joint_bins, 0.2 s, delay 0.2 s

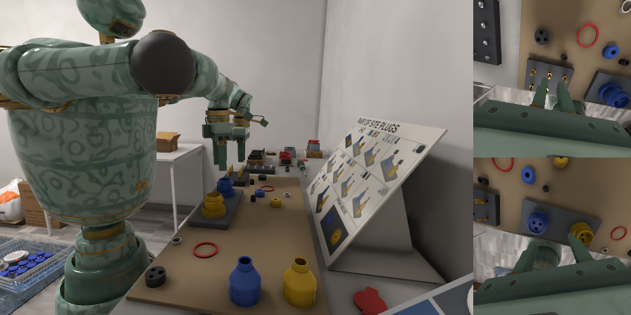R joints 102 11 -93 106 124 -105 101, 399 21 137, 1 1 -100, 46 -89 0, 61. L joints 116 55 -116 122 116 -88 91, 424 243 104, 0 0 -100, 0 -100 0, 20. Torso joints 271. Camera 572 -614 303, -19 96 -22, 98 19 -1

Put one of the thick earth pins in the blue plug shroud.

136 161 119 153 126 136 168 138 126 123 128 127 126 130 132 46 128
